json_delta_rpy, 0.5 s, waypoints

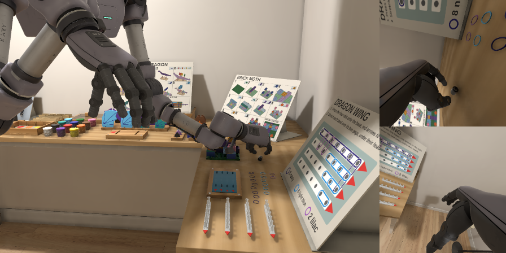R 451 -330 308, 0 0 -100, 100 0 0, 96, tips 15 -12 123, 26 105 124, 5 106 125, -16 106 122, -40 102 103. L 498 375 38, -9 71 -70, -95 -27 -15, 14, tips 15 -26 125, 22 -67 125, 5 -43 74, -11 -40 66, -27 -38 60. Base. Camera 797 -720 414, -46 85 -25, 88 48 -1

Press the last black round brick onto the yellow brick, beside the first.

{"right": {"position": {"x": -0.1, "y": 0.0, "z": -0.1}, "thumb": {"thumb_x": 0.0, "thumb_y": 0.1, "thumb_z": 0.0}, "index": {"index_x": 0.0, "index_y": -0.1, "index_z": 0.0}, "middle": {"middle_x": 0.0, "middle_y": -0.1, "middle_z": 0.0}, "ring": {"ring_x": 0.0, "ring_y": -0.1, "ring_z": 0.0}}, "left": {"position": {"x": -1.1, "y": 0.7, "z": -22.8}, "rotation": {"roll": -0.6, "pitch": -0.5, "yaw": 0.1}, "thumb": {"thumb_x": 0.0, "thumb_y": -0.6, "thumb_z": 0.1}, "index": {"index_x": 0.1, "index_y": 0.8, "index_z": 0.1}, "middle": {"middle_x": 0.0, "middle_y": 0.0, "middle_z": 0.7}, "ring": {"ring_x": 0.0, "ring_y": 0.0, "ring_z": 0.2}, "little": {"little_x": 0.0, "little_y": 0.0, "little_z": 0.7}}, "base": {"forward": -0.1, "left": 0.0, "turn_left": 0.0}}
